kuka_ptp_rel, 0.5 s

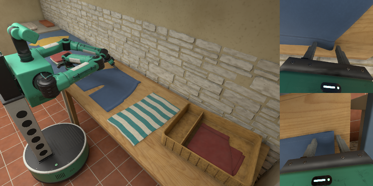R joints 92 -6 -98 102 -90 82 -72, 377 169 20, 0 0 -100, 0 100 0, 58. L joints 90 18 -100 70 71 -58 48, 804 55 27, 49 -11 -86, 21 98 0, 57. Torso joints 517. Base. Camera -120 -1234 915, 56 55 -62, 72 -70 4

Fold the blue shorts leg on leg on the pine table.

R: PTP_REL {A1 -0.52, A2 -0.11, A3 -0.61, A4 -0.16, A5 -0.58, A6 -0.45, A7 0.03}
L: PTP_REL {A1 -0.40, A2 -0.30, A3 -0.54, A4 -0.55, A5 -0.11, A6 0.74, A7 0.09}
